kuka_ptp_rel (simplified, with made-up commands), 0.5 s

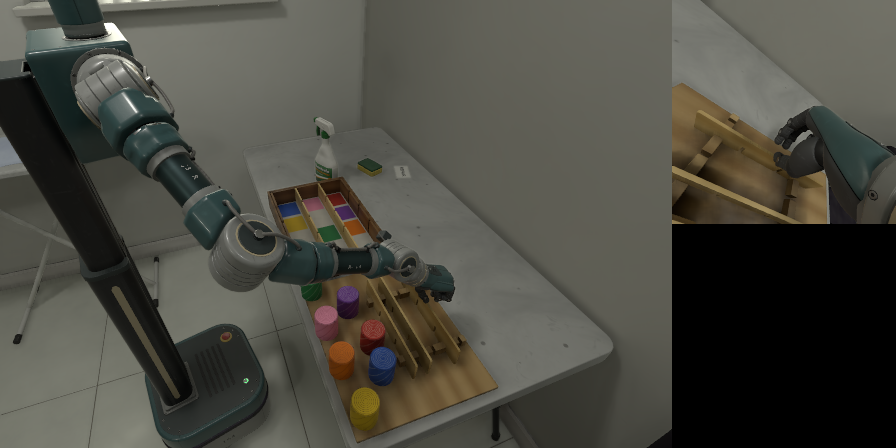R joints 22 58 -40 65 53 -24 20, 559 -502 101, 10 -2 -99, 97 -22 10, 10, tips 15 35 124, 24 60 126, 7 60 126, -10 40 66, -21 39 59. Torso joints 832. Base. Camera 47 -879 815, 41 66 -63, 85 -53 0

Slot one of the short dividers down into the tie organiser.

PTP_REL {A1 -0.16, A2 -0.12, A3 0.09, A4 -0.02, A5 -0.24, A6 0.09, A7 0.15}
GRIP(9.9)
